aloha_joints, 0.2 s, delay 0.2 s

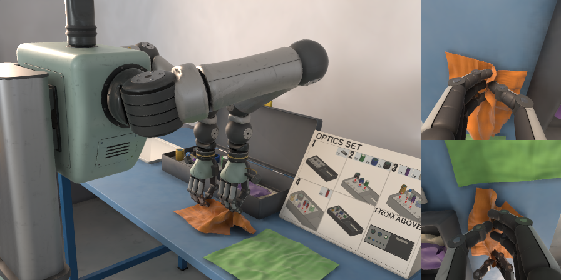R joints 105 24 -124 112 -59 2 -1, 456 -113 74, 0 0 -100, -100 5 0, 0, tips 0 -6 143, 23 4 144, 0 11 147, -23 4 144. L joints 94 12 -116 100 -64 0 -7, 468 33 38, 0 0 -100, 100 -6 0, 0, tips 0 5 142, 23 -7 145, 0 -13 147, -23 -6 145. Torso joints 796. Base. Camera -415 -899 647, 66 69 -30, 72 -69 2
[1.647, 0.217, -2.033, 1.737, -1.119, -0.001, -0.125, 0.00, 0.000, 0.005, 0.142, 0.023, -0.007, 0.145, 0.000, -0.013, 0.147, -0.023, -0.006, 0.145, 1.830, 0.410, -2.160, 1.963, -1.036, 0.043, -0.026, 0.00, 0.000, -0.006, 0.143, 0.023, 0.004, 0.144, 0.000, 0.011, 0.147, -0.023, 0.004, 0.144, 0.796, 0.000, 0.000, 0.000]

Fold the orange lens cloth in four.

[1.691, 0.244, -2.004, 1.777, -1.154, 0.034, -0.115, 0.00, 0.000, -0.001, 0.140, 0.023, -0.004, 0.144, 0.000, -0.005, 0.145, -0.023, -0.005, 0.144, 1.863, 0.414, -2.137, 1.962, -1.061, 0.084, -0.026, 0.00, 0.000, -0.001, 0.140, 0.023, 0.004, 0.144, 0.000, 0.003, 0.144, -0.023, 0.004, 0.144, 0.796, 0.000, 0.000, 0.000]
